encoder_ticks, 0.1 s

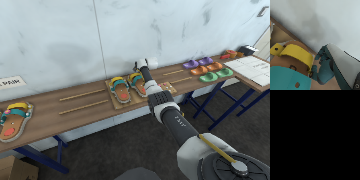R joints 61 20 38 11 -50 -10, 707 -473 33, 11 -14 -98, 98 -14 13, 8, tips 17 31 104, 18 65 108, 7 43 74, -10 41 66, -21 39 59. Torso joints 272. Base. Head -30 40. Camera 110 -44 583, 60 -38 -70, -49 -87 5
2739,2278,2482,2172,1478,1939,8,17,31,104,18,65,108,7,43,74,-10,41,66,-21,39,59,272,0,0,2048,1711,2503

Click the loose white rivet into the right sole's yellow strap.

2748,2275,2431,2175,1514,1930,11,18,28,107,18,64,107,7,44,73,-10,41,66,-21,39,59,272,0,0,2048,1712,2504
